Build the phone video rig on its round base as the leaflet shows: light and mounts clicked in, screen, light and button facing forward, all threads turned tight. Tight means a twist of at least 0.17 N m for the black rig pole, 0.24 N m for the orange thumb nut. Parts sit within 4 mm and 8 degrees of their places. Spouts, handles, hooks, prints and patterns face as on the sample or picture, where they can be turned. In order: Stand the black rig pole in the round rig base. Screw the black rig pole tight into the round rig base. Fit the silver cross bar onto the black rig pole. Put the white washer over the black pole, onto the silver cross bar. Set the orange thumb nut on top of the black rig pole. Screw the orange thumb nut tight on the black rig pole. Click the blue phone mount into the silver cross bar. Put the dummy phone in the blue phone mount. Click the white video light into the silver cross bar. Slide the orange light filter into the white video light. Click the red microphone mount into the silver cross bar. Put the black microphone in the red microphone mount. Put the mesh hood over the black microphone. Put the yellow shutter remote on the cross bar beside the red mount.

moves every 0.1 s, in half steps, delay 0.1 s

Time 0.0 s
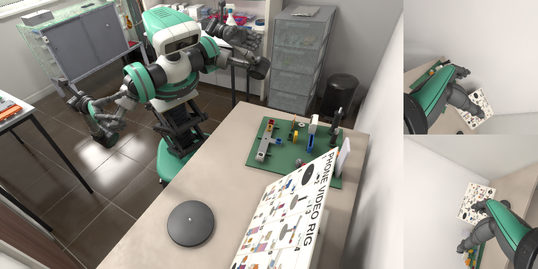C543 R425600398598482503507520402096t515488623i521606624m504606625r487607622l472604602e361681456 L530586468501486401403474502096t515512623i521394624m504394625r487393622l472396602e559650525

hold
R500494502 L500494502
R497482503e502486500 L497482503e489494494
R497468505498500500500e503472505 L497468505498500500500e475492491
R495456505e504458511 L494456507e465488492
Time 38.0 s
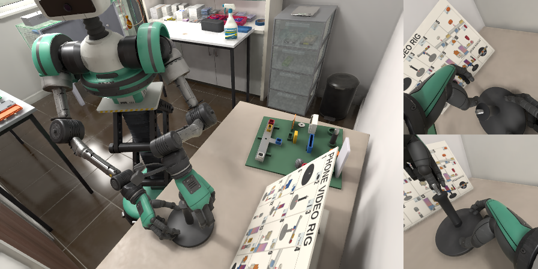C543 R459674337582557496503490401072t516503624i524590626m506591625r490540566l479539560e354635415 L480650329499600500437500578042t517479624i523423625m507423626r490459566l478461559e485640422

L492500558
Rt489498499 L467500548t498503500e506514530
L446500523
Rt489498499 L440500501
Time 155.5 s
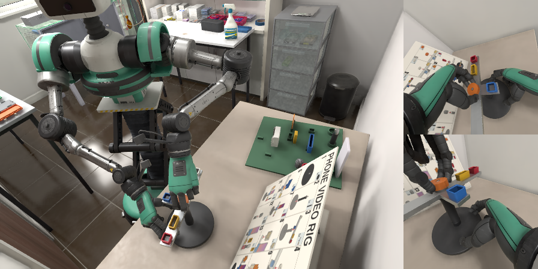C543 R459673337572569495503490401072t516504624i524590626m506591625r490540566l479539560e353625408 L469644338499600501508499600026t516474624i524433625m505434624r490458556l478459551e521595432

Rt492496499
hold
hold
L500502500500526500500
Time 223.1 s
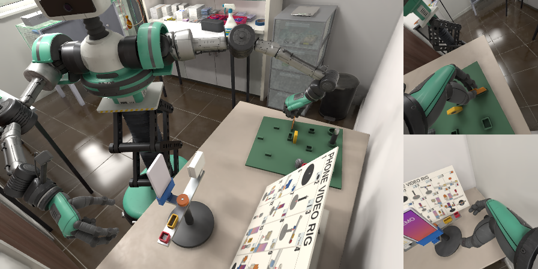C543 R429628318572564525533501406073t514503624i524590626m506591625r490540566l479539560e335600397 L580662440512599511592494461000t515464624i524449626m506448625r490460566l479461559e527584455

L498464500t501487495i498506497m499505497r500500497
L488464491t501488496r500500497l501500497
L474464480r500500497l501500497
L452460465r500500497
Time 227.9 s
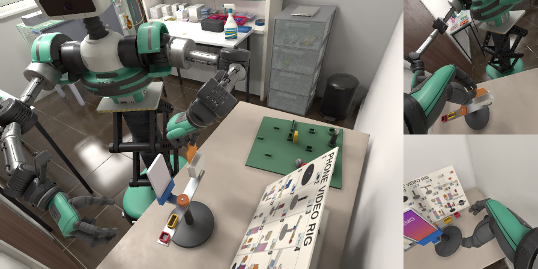C543 R429628318572564525533500406073t514503624i524590626m506591625r490540566l479539560e335600397 L478614364503599514594503465000t515462624i523449625m506448625r490458556l478458551e517589422

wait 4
L498502502
L495504503
L498508502
L500510500
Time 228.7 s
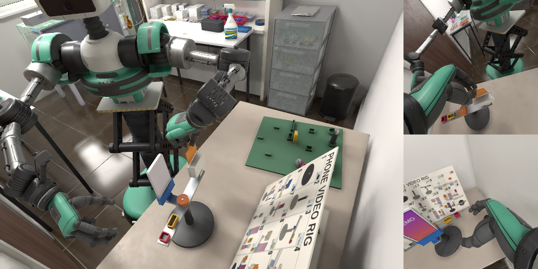C543 R429628318572564525533500406073t514503624i524590626m506591625r490540566l479539560e335600397 L477615365503599514594503465000t515462624i523449625m506448625r490458556l478458551e517589423

L502508498
L504506499
L504508499
L502514500
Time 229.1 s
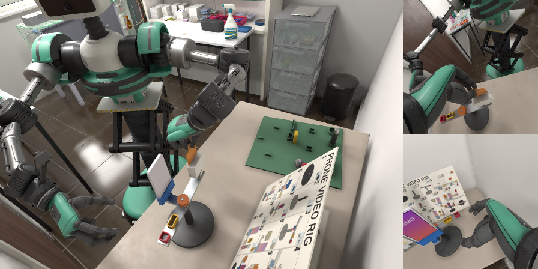C543 R429628318572564525533500406073t514503624i524590626m506591625r490540566l479539560e335600397 L478617364502599514594503465000t515462624i523449625m506448625r490458556l478458551e517589423

L498516502
L498514502
L498510502
L500504500
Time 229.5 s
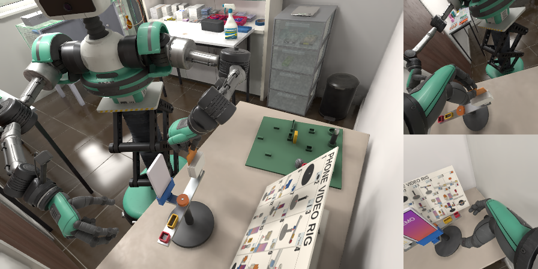C543 R429628319572564525533500406073t514503624i524590626m506591625r490540566l479539560e335600397 L478619364502599515594503465000t515462624i523449625m506448625r490458556l478458551e517590423

hold
hold
hold
L500506502
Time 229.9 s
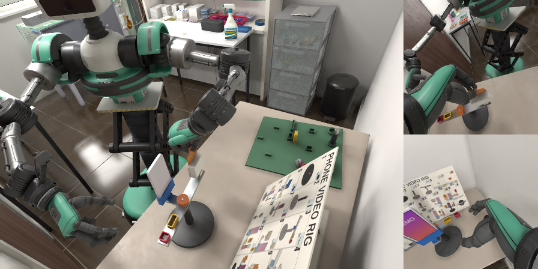C543 R429628318572564525533500406073t514503624i524590626m506591625r490540566l479539560e335600397 L478620364502599514594503465000t515462624i523449625m506448625r490458556l478458551e517590423

L498514502
L498520500
L500520500
L500520500
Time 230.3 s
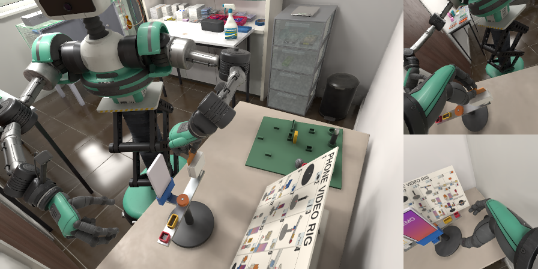C543 R429628319572564525533500406073t514503624i524590626m506591625r490540566l479539560e335600397 L477623364502599514594503465000t515462624i523449625m506448625r490458556l478458551e517591424

L500520500
L500520500e503496505
L500518502
L500518500
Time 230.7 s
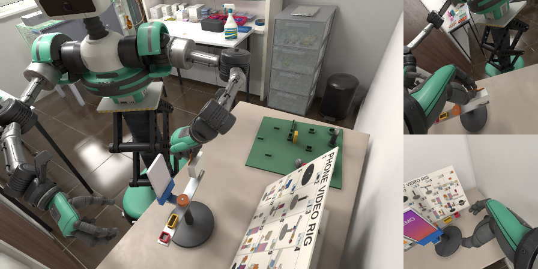C543 R429628319572564525533501406073t514503624i524590626m506591625r490540566l479539560e335600397 L477627364502599514594503465000t515462624i523449625m506448625r490458556l478458551e518591424

L500518500
hold
hold
L500512500500500498500
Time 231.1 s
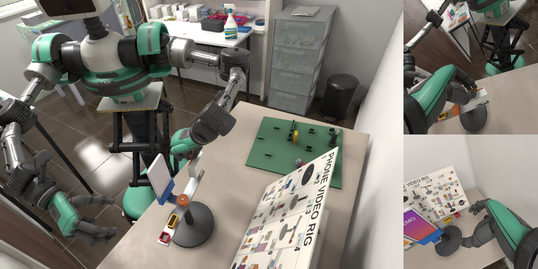C543 R429628319572564525533500406073t514503624i524590626m506591625r490540566l479539560e335600397 L477628365502599514594503465000t515462624i523450625m506448624r490458556l478458551e518591424

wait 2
Lt500492498i499504499m500504499r500499500
L502510500t500497499i500501499m500501499
Lt500501500i500499500m500499500r500501500
Lt500501500r500501500
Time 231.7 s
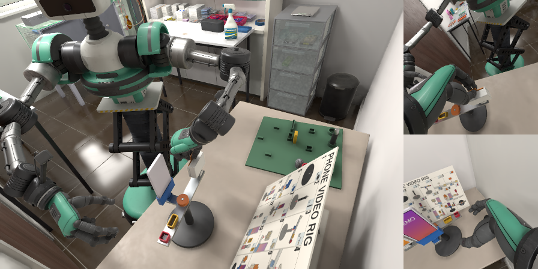C543 R429628319572564525533500406073t514503624i524590626m506591625r490540566l479539560e335600397 L477628365503599514594502465000t515463624i524449625m506448624r490457556l478458551e518591425

Lt500502500i500498500m500498500
L500508500t500504500i500498500m500498500
L500498498t500508501i500493500m500493500r500500501l500501501
L499486496t500510501i500491500m500492500r500502503
L497470495t500510502m500494501r500501506l501502505
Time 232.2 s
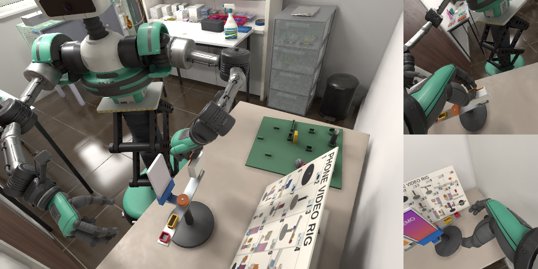C543 R429628319572564525533500406073t514503624i524590626m506591625r490540566l479539560e335600397 L477628364503599514594502465009t515467623i524444625m506442624r490458557l478459551e518591424

L497460495t500502501l501501504
L497462495t500497501r500500503l501502504
L499472496t500496500r500500502l501502503
L498484498r500500502
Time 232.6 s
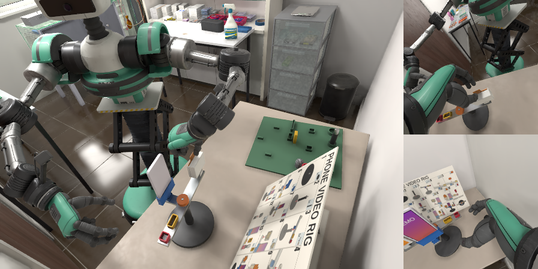C543 R429628319572564525533500406073t514503624i524590626m506591625r490540566l479539560e335600397 L477621363503599514594502465018t515470625i524438625m506438625r490460562l479461556e517590422

L500494500r500500502l500500502
Lr500500502
Lr500500502
Lt500503500i500497501m500497500l500499501
L508500502500494500500t500508500i500491501m500491500
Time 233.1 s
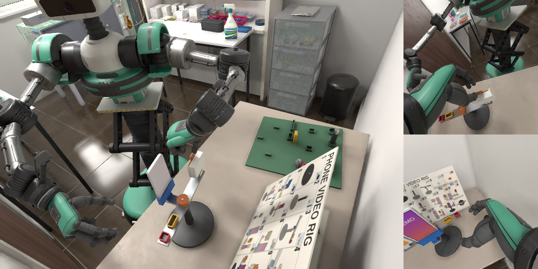C543 R429628318572564525533500406073t514503624i524590626m506591625r490540566l479539560e335600397 L477620363503599514594502465016t515469625i524438625m506438625r490460566l479462559e517589422

L518500504502486500500t500513500i500486500m500486500
L532498505502476500500t500514500i500486500m500486500
L541500507502468500500
L549502509502464498500
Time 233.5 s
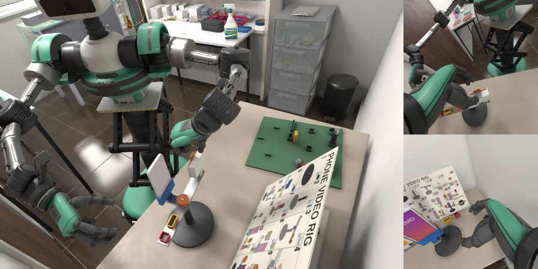C543 R429628318572564526533501406073t514503624i524590626m506591625r490540566l479539560e335600397 L481620363501599515597502476045t515483625i524423626m506423626r490460566l479461559e519589427

L551504511504462499500
L551506509504460499500
L551508509504460501500
L551512509504460501500
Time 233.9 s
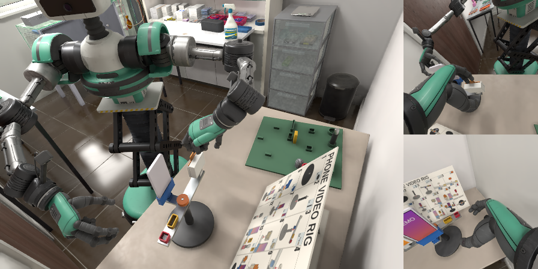C543 R429628318572564525533500406073t514503624i524590626m506591625r490540566l479539560e335600397 L491621365497598518600502504050t515486625i524421626m506421625r490460566l479461559e523587436

L551512509504460501500
L551514509504460499500
L551514509504460501500
L551516509504460501500
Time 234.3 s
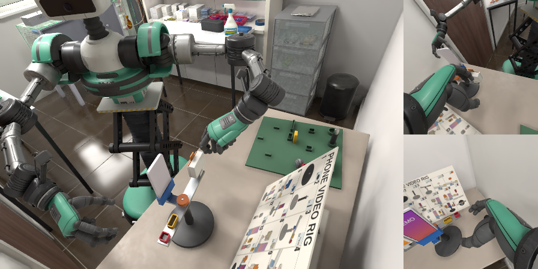C543 R429628318572564525533500406073t514503624i524590626m506591625r490540566l479539560e335600397 L501623367492598520595502532050t515486625i524421626m506421625r490460566l479461559e526585445

L549516509504460501500
L549518509504460501500
L549520511503460503500
L549520511502460502500
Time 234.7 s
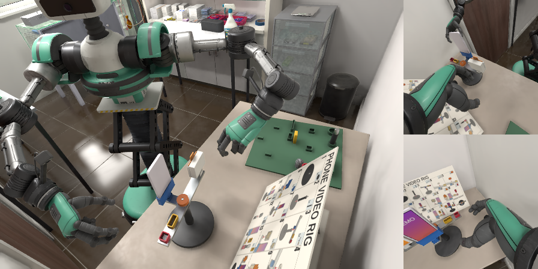C543 R429628318572564525533500406073t514503624i524590626m506591625r490540566l479539560e335600397 L511627368485597519582501557050t515486625i524421626m506421625r490460566l479461559e527582453

L549520511502460502500
L547522510503462503500
L547522508503462503500
L547522508503460503500
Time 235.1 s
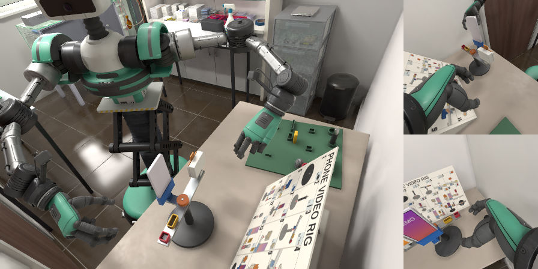C543 R429628319572564525533500406073t514503624i524590626m506591625r490540566l479539560e335600397 L521632370478596516563501577050t515486625i524421626m506421625r490460566l479461559e527580459

L547522510502460502500
L546524512502460502500e497494532
L547524510502460502500
L545524510502460502500
